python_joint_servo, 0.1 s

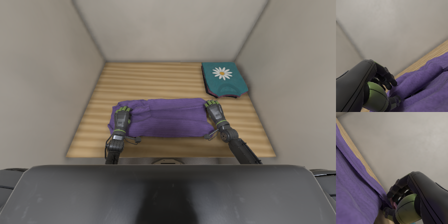R joints -13 31 -14 98 42 8 -35, 474 -253 40, 77 -1 -64, 59 42 69, 19, tips 15 30 124, 21 64 125, 4 64 125, -12 64 122, -27 66 109. L joints -25 4 2 108 -22 3 26, 428 232 50, 75 0 -66, -66 1 -75, 20, tips 15 -29 125, 21 -64 125, 4 -64 125, -13 -64 122, -28 -66 109. Torso joints 475. Base. Head 0 60. Camera 87 -1 647, 50 0 -87, 0 -100 0
right.servo_j([-0.235, 0.541, -0.239, 1.713, 0.730, 0.134, -0.605])
right.gripper.move(0.019)
right.move_thumb(0.015, 0.030, 0.124)
right.move_index(0.021, 0.064, 0.125)
right.move_middle(0.004, 0.064, 0.125)
right.move_ring(-0.012, 0.064, 0.122)
right.move_little(-0.027, 0.066, 0.109)
left.servo_j([-0.435, 0.070, 0.040, 1.880, -0.384, 0.051, 0.462])
left.gripper.move(0.020)
left.move_thumb(0.015, -0.029, 0.125)
left.move_index(0.021, -0.064, 0.125)
left.move_middle(0.004, -0.064, 0.125)
left.move_ring(-0.013, -0.064, 0.122)
left.move_little(-0.028, -0.066, 0.109)
torso.move(0.475)
base.move(0.000, 0.000, 0.000)
head.move(-0.001, 1.046)

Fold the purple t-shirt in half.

right.servo_j([-0.238, 0.537, -0.232, 1.722, 0.729, 0.125, -0.608])
right.gripper.move(0.033)
right.move_thumb(0.015, 0.022, 0.124)
right.move_index(0.021, 0.072, 0.125)
right.move_middle(0.004, 0.072, 0.125)
right.move_ring(-0.012, 0.072, 0.122)
right.move_little(-0.027, 0.074, 0.109)
left.servo_j([-0.437, 0.072, 0.037, 1.890, -0.383, 0.041, 0.462])
left.gripper.move(0.033)
left.move_thumb(0.015, -0.022, 0.125)
left.move_index(0.021, -0.072, 0.125)
left.move_middle(0.004, -0.072, 0.125)
left.move_ring(-0.013, -0.072, 0.122)
left.move_little(-0.028, -0.074, 0.109)
head.move(-0.003, 1.045)
